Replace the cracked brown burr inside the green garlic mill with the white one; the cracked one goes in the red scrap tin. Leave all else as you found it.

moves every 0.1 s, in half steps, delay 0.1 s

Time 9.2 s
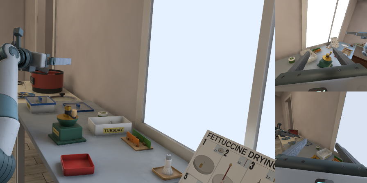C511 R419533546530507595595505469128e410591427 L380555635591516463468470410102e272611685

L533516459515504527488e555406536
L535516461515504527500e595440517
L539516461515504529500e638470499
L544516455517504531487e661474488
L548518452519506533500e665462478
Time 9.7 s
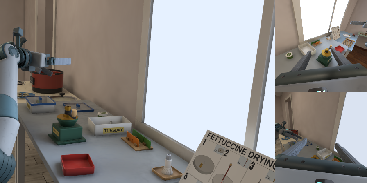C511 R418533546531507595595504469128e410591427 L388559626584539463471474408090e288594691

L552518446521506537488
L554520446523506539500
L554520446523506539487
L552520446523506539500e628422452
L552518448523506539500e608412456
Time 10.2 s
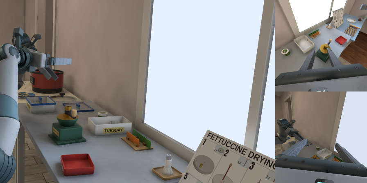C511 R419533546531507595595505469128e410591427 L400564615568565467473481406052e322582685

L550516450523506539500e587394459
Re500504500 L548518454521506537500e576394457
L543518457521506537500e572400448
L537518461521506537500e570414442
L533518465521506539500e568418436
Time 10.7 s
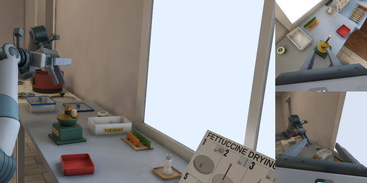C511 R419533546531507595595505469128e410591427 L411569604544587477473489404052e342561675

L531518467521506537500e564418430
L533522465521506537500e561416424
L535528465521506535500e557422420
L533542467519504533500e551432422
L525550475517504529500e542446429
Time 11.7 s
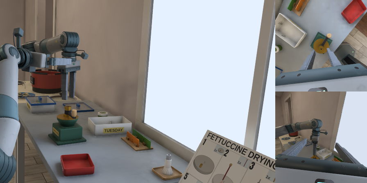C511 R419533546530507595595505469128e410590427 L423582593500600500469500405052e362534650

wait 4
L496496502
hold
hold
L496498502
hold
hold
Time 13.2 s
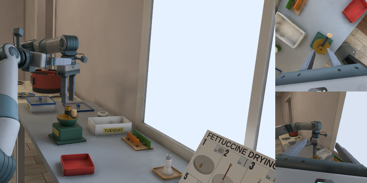C511 R419533546530507595595505469128e410590427 L423587593500600501469501405052e361533651

L498542500
L496524502
hold
hold
L498500500498500500460
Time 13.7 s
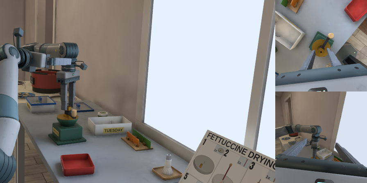C511 R419533546530507595595505469128e410591427 L423594593500600500469500405052e361537652

L498500500498500500460
L498498500500500500460
hold
hold
hold
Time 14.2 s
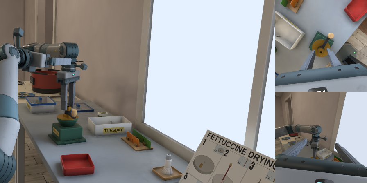C511 R419533546530507595595505469128e410591427 L423594593500600500469500405041e361537652

L498498500498500500471
hold
hold
L498498500500500500500
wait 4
L498498500500458500500
L498498500500414500500
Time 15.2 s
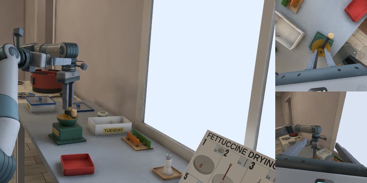C511 R419533546530507595595505469128e410591427 L423594593500600500470500405028e361537652

L498498502500380500500
L496498502500370500500
L496500502500368500500
L496500502500370500500e496476494
L496500502500370500500
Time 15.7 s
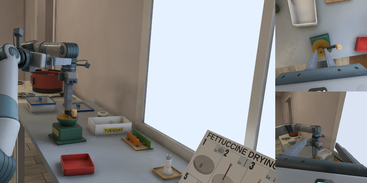C511 R419533546530507595595505469128e410591427 L423594593500600500554500416028e361534651

L496500502500370500500
L496500502500370500500
L496500502500370500500
L496500502500370500500
L496500502500378500500
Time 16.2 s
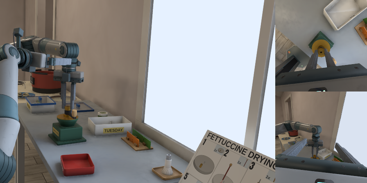C511 R419533546530507595595505469128e410591427 L423594593500600500600500498028e359528650

L496500502500414500500
L494500502500456500500
hold
hold
hold
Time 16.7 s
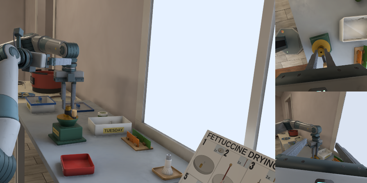C511 R419533546530507595595505469128e410591427 L423594593500600500590500544028e359525649

L496498502500500500500
hold
hold
hold
L498498502500500500500
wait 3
L496498502500500500512
L496498502500504500500
L494500502500514500500
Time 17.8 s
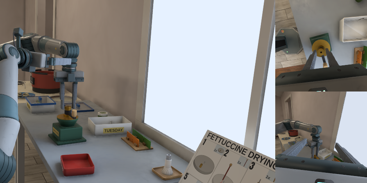C511 R419533546530507595595505469128e410591427 L423594593500600500589500545040e359525649

L496500502500552500500
L496500502500594500500
L496498502500624500500
L496498500500634500500
L498498500500638500500
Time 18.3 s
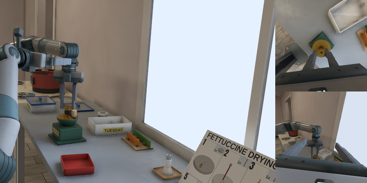C511 R419533546530507595595505469128e410591427 L423594593500600500600500490040e359528650

L498500500500638500500
L498498502500638500500
L498498502498638500500
L498498502498638500500e506522502
L498500502498638500500
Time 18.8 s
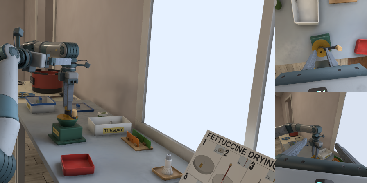C511 R419533546530507595595505469128e410591427 L423594593500600500542500409040e361534651

L496498500500638498500
L496498500500638498500
L498498500500638500500
L498498502500638500500
L498498502500638500500
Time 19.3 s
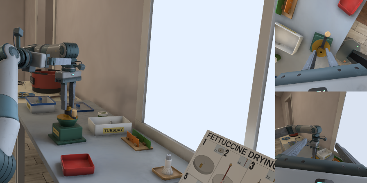C511 R419533546530507595595505469128e410591427 L423594593500600500443500418040e362539652

L498500502500638500500
L496498502500638500500
L496498500500638500500e504514498
L498498500500638500500
L498498500500638500500
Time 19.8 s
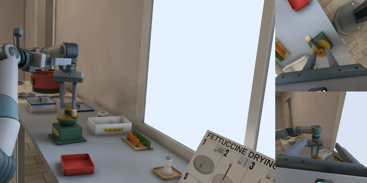C511 R419533546530507595595505469128e410591427 L423594593500600500400500507040e363543652

L498498500500638500500
L498498502500638500500
L498498502500638500500
L496500502500638500500
L496500500500638500500
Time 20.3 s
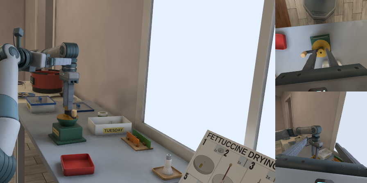C511 R419533546530507595595505469128e410591427 L423594593500600500456500590040e364546652

L498498500500638500500e504506496
L498498500500638500500
L498498500500632500500
L496500500500592500500
L496498502500548500500
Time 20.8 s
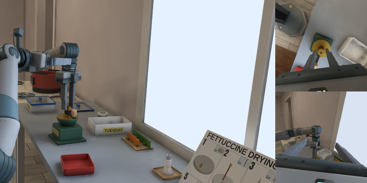C511 R419533546530507595595505469128e410591427 L423594593500600500553500585040e364548651

L498498502
hold
hold
L498498500500498500460
Le498488500
L496498502500496500500e496478500
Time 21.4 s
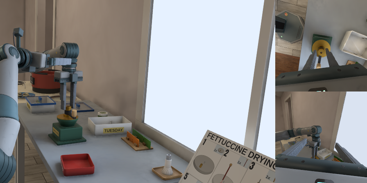C511 R419533546530507595595505469128e410591427 L423594593500600500563500578032e365548651

L496498500500490500500e494478502
L496498500500452500500e496482500
L496498500500408500500
L496498500500376500500
L496498502500364500500
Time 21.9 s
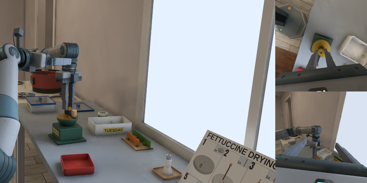C511 R419533546530507595595505469128e410591427 L423594593500600500542500591028e363544652

L496498502500362500500
L496498502500362500500
L496498502500362500500e496484500
L496498502500362500500
L496498502500362500500
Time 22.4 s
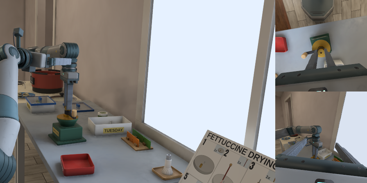C511 R419533546530507595595505469128e410591427 L423594593500600500444500583028e363541652

L496498502500362500500
L496498502500362500500e496482498
L496500502500362502500
L496500502500360502500
L494500502500360502500e498480494
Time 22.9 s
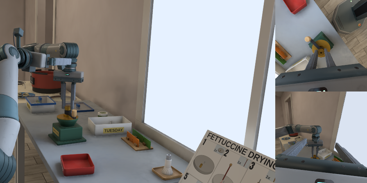C511 R419533546530507595595505469128e410591427 L423594593500600500400500494028e361537652

L494500502500362502500
L494500502500362502500
L494500502500362502500
L494500502500362502500e496474492
L494500502500362502500
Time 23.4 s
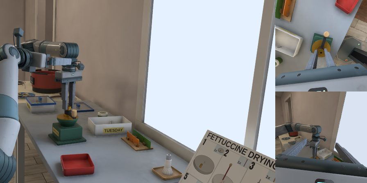C511 R419533546530507595595505469128e410591427 L423594593500600500455500411028e360532651

L494500502500362502500
L494500502500362502500
L494500502500362502500
L494500502500362502500
L494500500500360502500
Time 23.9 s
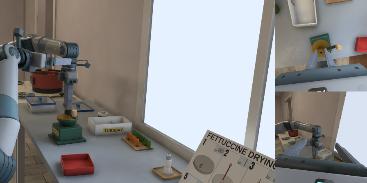C511 R419533546530507595595505469128e410591427 L423594593500600500554500416028e359526650

L494500500500360500500e495466484
L494500500500362500500
L494500500500362502500
L494500500500370502500
L494500502500408502500
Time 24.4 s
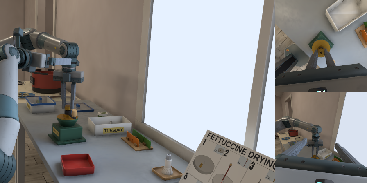C511 R419533546530507595595505469128e410591427 L423594593501600500600499505028e357518647

L494500502500452502500
hold
hold
hold
L496498502500500500500
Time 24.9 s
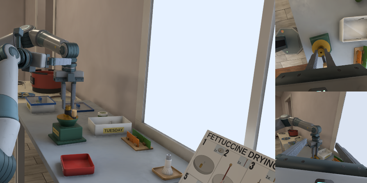C511 R419533546530507595595505469128e410591427 L423594593501600500589500545028e356515646

hold
hold
hold
L498498502500500500500
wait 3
L496498502500502500511
L496500502500504500500
L496500502500514500500
L496500500500552500500
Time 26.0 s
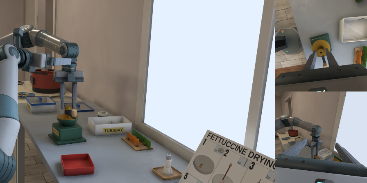C511 R419533546530507595595505469128e410591427 L423594593500600500590500545039e356516646

L496498500500594500500
L496498500500624500500
L498500502500634500500
L498500502500638500500
L498500502500638500500
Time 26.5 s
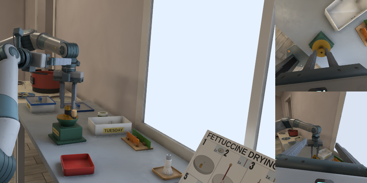C511 R419533546530507595595505469128e410591427 L423594593500600500598500481039e357521648

L498498500500638500500
L496498500500638500500e510528504
L498498500500638498500
L496498502500638498500
L498498502500638500500
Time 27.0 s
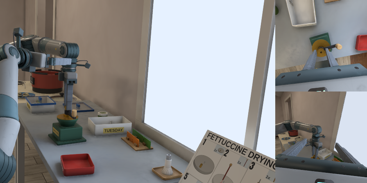C511 R419533546530507595595505469128e410590427 L423594593500600500533500405039e359528650

L496500502500638500500
L498498500500638500500
L498500502500638500500e506522502
L498498502500638500500
L498498502500638500500
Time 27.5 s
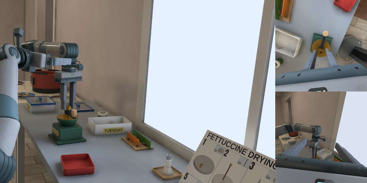C511 R419533546530507595595505469128e410591427 L423594593500600500435500424039e361534651

L496498500500638500500
L498498500500638500500
L498498500500638500500
L498498500500638500500
L496498502500638500500e506516498
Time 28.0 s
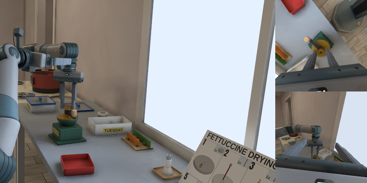C511 R419533546530507595595505469128e410591427 L423594593500600500400500507039e362538652

L496500502500638500500
L498500502500638500500
L498498500500638500500
L498498500500638500500
L498498500500638500500
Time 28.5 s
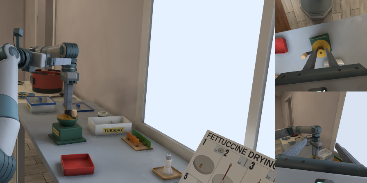C511 R419533546530507595595505469128e410591427 L423594593500600500465500594039e363542652

L498498502500638500500
L496498502500632500500e504512498
L496498500500592500500
L496500500500548500500
hold
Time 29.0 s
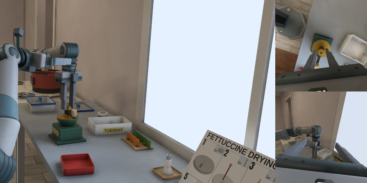C511 R419533546530507595595505469128e410590427 L423594593500600500558500582039e364545652

L498498502
hold
L498498502500500500461
L498498502500498500500
hold
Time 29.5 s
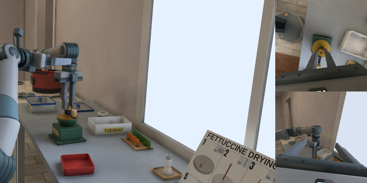C511 R419533546530507595595505469128e410591427 L423594593500600500563500578029e364545652

L496498500500496498500
L496498500500490500500
L496498500500452500500
L496498500500408500500
L496498500500376500500
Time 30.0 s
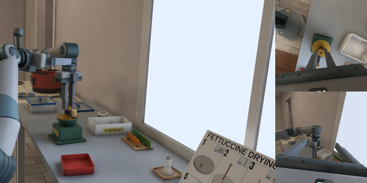C511 R419533546530507595595505469128e410591427 L423594593500600500550500587029e364545652

L498498500500364500500
L498498502500362500500e498484498
L498498502500362500500
L498498502500362500500
L498500502500362500500
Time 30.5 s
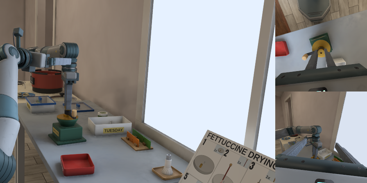C511 R419533546530507595595505469128e410590427 L423594593500600500462500593029e363542652

L496500502500362500500
L496500504500362500500e496480498
L496500504500362502500
L496500504500362502500
L496500504500360502500
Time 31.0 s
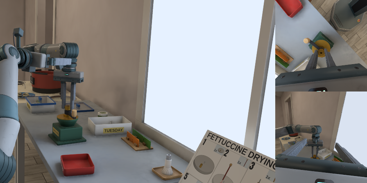C511 R419533546530507595595505469128e410591427 L423594593500600500400500504029e362538652

L496500504500360502500
L494500504500362502500e498480494
L494500504500362502500
L494500504500362502500
L494500502500362502500
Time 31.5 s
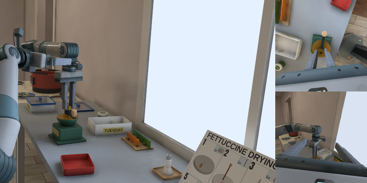C511 R419533546530507595595505469128e410591427 L423594593500600500446500416029e360533651

L494500502500362502500e496474492
L492500502500362502500
L492500502500362502500
L492500502500362502500
L492500502500362502500
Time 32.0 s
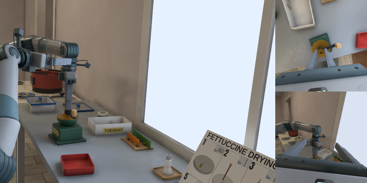C511 R419533546530507595595505469128e410590427 L423594593501600500545500411029e359527650

L494500500500362502500
L494500500500362502500e494470486
L494500500500362502500
L494500500500362502500
L494500500500368500500
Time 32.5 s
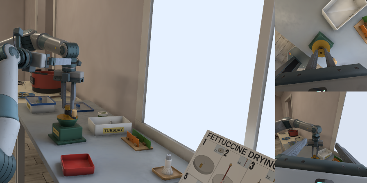C511 R419533546530507595595505469128e410591427 L423594593500600500600500494029e357521648

L494500500500408500500
L496500500500452500500
hold
hold
hold
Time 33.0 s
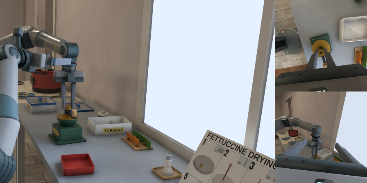C511 R419533546530507595595505469128e410591427 L423594593500600500590500544029e356516646

L496500500500502500511
L496500500500512500500
L496500500500552500500
L498498502500594500500
L498500502498624500500
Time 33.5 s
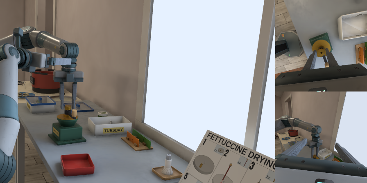C511 R419533546530507595595505469128e410591427 L423594593500600501596500529040e356517647

L498500502498634500500
L498498500500638500500e510532508
L496498500500638500500
L498498500500638500500
L498498502500638500500
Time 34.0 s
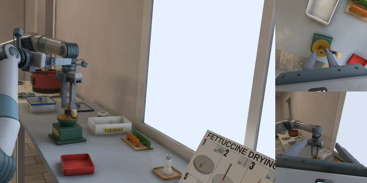C511 R419533546530507595595505469128e410591427 L423594593500600500575500434040e358524649

L498498502500638498500
L496498502500638498500
L496498500500638500500e508528504
L498500500500638500500
L498500500500638500500
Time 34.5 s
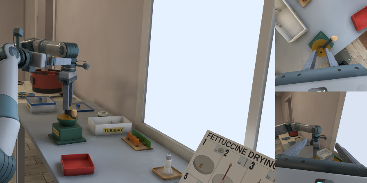C511 R419533546530507595595505469128e410591427 L423594593500600500481500402040e360531651

L498500500500638500500
L498498502500638500500e508524500
L498498502500638500500
L498498502498638500500
L496498502500638500500
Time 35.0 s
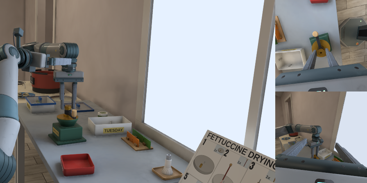C511 R419533546530507595595505469128e410591427 L423594593500600500406500466040e361536652

L498498502500638500500e506518498
L496498500500638500500
L498498500500638500500
L498498500500638500500
L498500502500638500500
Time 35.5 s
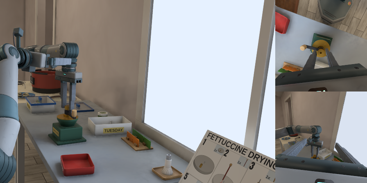C511 R419533546530507595595505469128e410591427 L423594593500600500417500556040e362540652

L496498502500638500500
L496498500500638500500e506512496
L498498500500638500500
L498498500500638500500
L498500502500632500500
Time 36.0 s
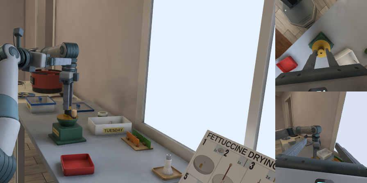C511 R419533546530507595595505469128e410591427 L423594593500600500517500599040e363543652

L498498502500592498500
L496500502500548500500
hold
hold
L498498500
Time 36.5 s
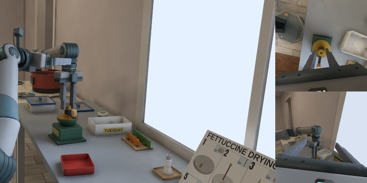C511 R419533546530507595595505469128e410591427 L423594593499600500563500578040e364546652

L498498500500500498460
L498498500500498498500
hold
L496498500500496500500
L496498500500490500500
